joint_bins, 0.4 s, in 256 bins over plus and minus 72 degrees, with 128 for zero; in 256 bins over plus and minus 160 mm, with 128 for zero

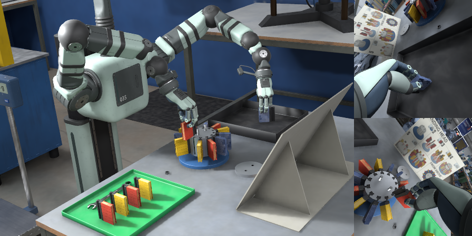R joints 147 22 55 122 54 -7 4, 454 -83 155, -8 4 -100, 100 5 -8, 7, tips 13 31 105, 18 52 104, 3 50 103, -8 34 56. L joints 143 55 22 98 32 -31 -95, 491 331 59, -7 9 -99, -61 78 11, 7, tips 13 -28 104, 20 -47 106, 5 -48 105, -8 -36 47. Torso joints 597. Base. Camera 1416 -1276 784, -60 71 -37, 79 61 -9

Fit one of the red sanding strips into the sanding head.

128 129 128 128 128 128 127 0 128 128 128 128 128 128 128 128 128 128 128 128 128 128 128 128 128 128 128 0 128 128 128 128 129 128 128 128 128 128 128 128 128 128 128 128
